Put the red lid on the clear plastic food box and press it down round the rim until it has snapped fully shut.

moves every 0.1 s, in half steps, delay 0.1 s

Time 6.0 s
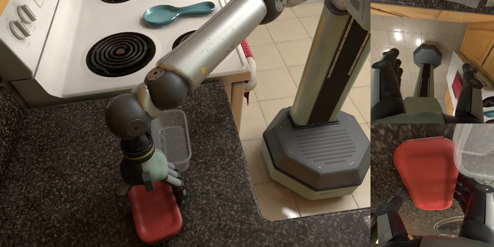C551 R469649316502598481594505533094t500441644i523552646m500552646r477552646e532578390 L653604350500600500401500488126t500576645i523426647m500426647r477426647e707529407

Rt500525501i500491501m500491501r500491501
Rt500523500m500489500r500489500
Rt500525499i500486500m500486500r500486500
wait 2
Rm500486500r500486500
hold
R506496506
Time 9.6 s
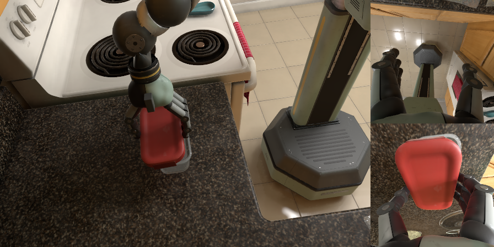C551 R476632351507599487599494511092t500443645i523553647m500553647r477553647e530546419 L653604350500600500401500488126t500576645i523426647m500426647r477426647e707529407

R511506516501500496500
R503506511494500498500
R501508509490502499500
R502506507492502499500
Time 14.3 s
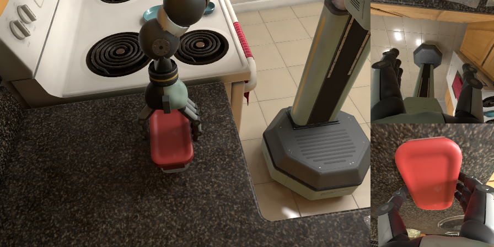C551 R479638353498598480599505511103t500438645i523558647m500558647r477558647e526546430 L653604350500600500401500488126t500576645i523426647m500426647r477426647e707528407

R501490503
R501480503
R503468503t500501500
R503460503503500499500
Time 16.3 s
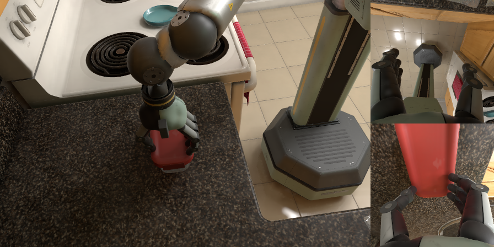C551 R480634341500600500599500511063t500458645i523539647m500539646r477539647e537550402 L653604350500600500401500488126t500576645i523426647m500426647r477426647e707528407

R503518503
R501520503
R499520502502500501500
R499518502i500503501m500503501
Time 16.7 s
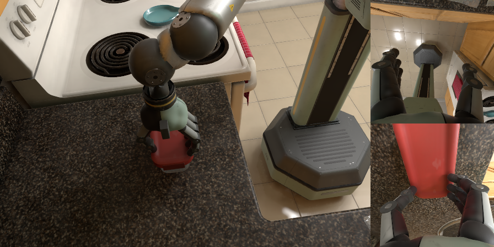C551 R480634341500600500599500511063t500458645i523539646m500539646r477540646e537551401 L653604351500600500401500488126t500576645i523426647m500426647r477426647e707528407

R501508503i500503501m500504501
R501496503i500504501
R500484519i500504501
R498474544t500499500i500503501
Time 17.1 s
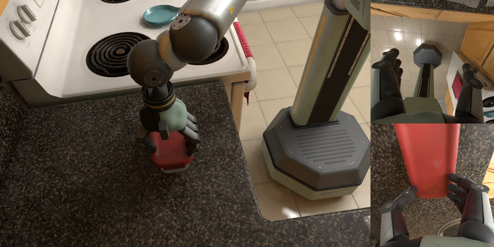C551 R479634342500600501599500511065t500458645i523542647m500541647r477540646e537549402 L653605350500600500401500488126t500576645i523426647m500426647r477426647e707529407

R496472568i500499500m500499500
R494484580
R492496580
R491506573
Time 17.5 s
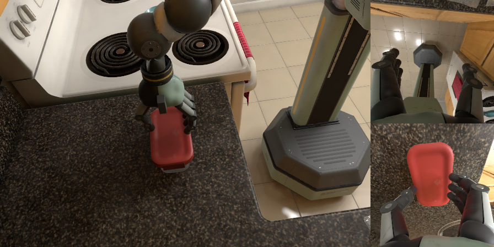C551 R478630358500600500599500511065t500458645i523541647m500541647r477540646e535542416 L653604351500600500401500488126t500576645i523426647m500426647r477426647e708528407

R494514551i500499500
R499520523
R502520507
R503518503
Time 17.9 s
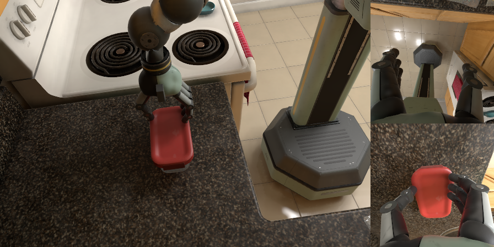C551 R477634364500600500599500511065t500458645i523541647m500541647r477540646e533541422 L653604350500600500401500488126t500576645i523426647m500426647r477426647e707528407

R503518503
R501520503
R499522502t500501500
hold
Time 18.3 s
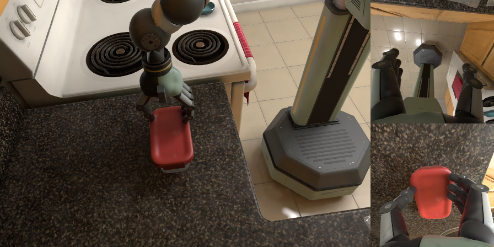C551 R477634364500600499599500511065t500457645i523541647m500540646r477540646e532542421 L653604351500600500401500488126t500576645i523426647m500426647r477426647e707528407

Rr500502501
hold
Rt500501501
R501512503m500500502
R501496503
R503472505
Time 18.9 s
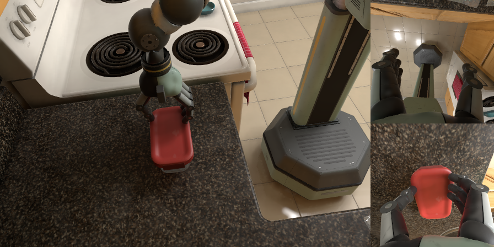C551 R477634364501600500599500511065t500458645i523541647m500541647r477540646e532542421 L653604350500600500401500488126t500576645i523426647m500426647r477426647e707529407

R501444509
R504420514t500496500i500504500m500503500r500503500
R504410518t500492500i500507500m500507499r500506500
R503420518t500489500i500510500m500510499r500509500
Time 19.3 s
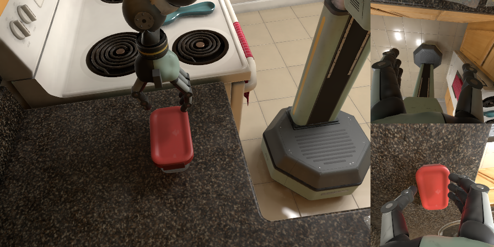C551 R477619366500600500599500511070t500455646i523544647m500543647r477544647e538536422 L653604350500600500401500488126t500576645i523426647m500426647r477426647e708528407

R500438513t500490499i500509499m500510499r500509499
R499460508i500506500r500506500
hold
R501496504t500498500m500501500
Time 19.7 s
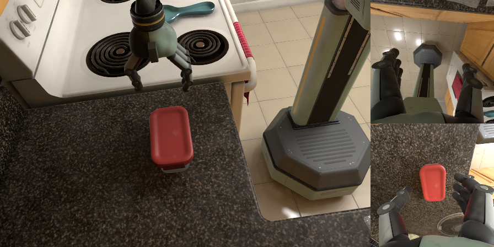C551 R477610368500600500599500511088t500447645i523552647m500552647r477552647e541533422 L653604350500600500401500488126t500576645i523426647m500426647r477426647e707528407

hold
hold
hold
hold
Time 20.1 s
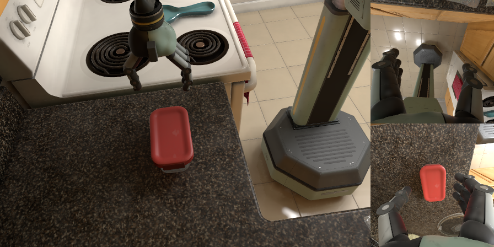C551 R477610368500600500599500511090t500445645i523553647m500553647r477553647e541533422 L653604350500600500401500488126t500576645i523426647m500426647r477426647e707528407

hold
hold
hold
hold
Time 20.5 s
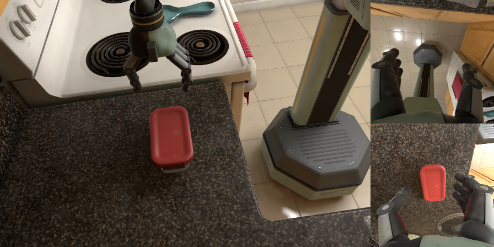C551 R477610368500600500599500511090t500445645i523553647m500553647r477553647e541533421 L653604350500600500401500488126t500576645i523426647m500426647r477426647e707528407

hold
hold
hold
hold
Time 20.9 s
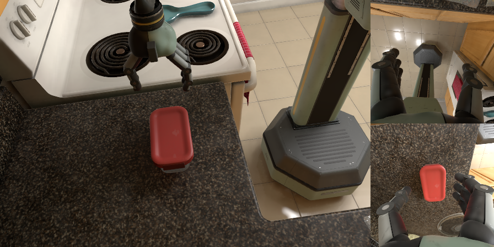C551 R477610368500600500599500511090t500445645i523553647m500553647r477553647e541533421 L653604350500600500401500488126t500576645i523426647m500426647r477426647e707528407

done
